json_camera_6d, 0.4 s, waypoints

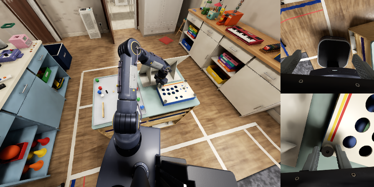R 171 -70 866, 0 55 84, 62 66 -43, 34. L -467 332 234, 0 55 83, 12 -83 55, 110. Base. Head -83 57. Camera 755, 0 -55 -83
{"right": {"position": [0.171, -0.070, 0.866], "rotation": [0.784, -0.518, 0.342, 0.621, 0.657, -0.428], "gripper": 0.034}, "left": {"position": [-0.467, 0.332, 0.234], "rotation": [-0.993, -0.099, 0.067, 0.119, -0.828, 0.548], "gripper": 0.110}, "base": [0.000, 0.000, 0.000], "head": [-1.451, 0.986]}

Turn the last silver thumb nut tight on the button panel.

{"right": {"position": [0.172, -0.070, 0.865], "rotation": [-0.007, -0.834, 0.552, 1.000, -0.004, 0.006], "gripper": 0.034}, "left": {"position": [-0.467, 0.332, 0.234], "rotation": [-0.993, -0.099, 0.067, 0.119, -0.828, 0.547], "gripper": 0.110}, "base": [0.000, 0.000, 0.000], "head": [-1.449, 0.986]}
